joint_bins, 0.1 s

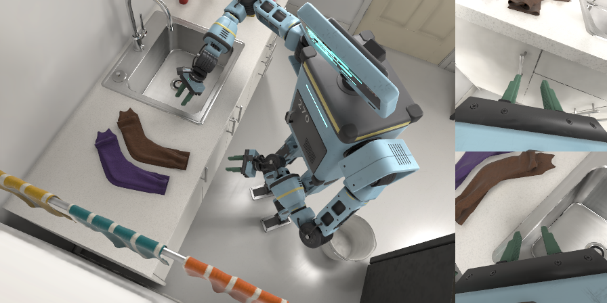R joints 97 72 -113 114 54 -39 45, 480 -350 972, 58 16 -80, 26 -97 -1, 41. L joints 33 22 -82 113 -22 -64 66, 346 -43 863, 74 -41 -53, -48 -88 0, 41. Torso joints 519. Base. Camera 616 463 2173, -19 -39 -90, -95 30 7

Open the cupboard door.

128 128 128 128 128 128 128 95 125 131 129 122 119 138 134 95 128 128 128 128
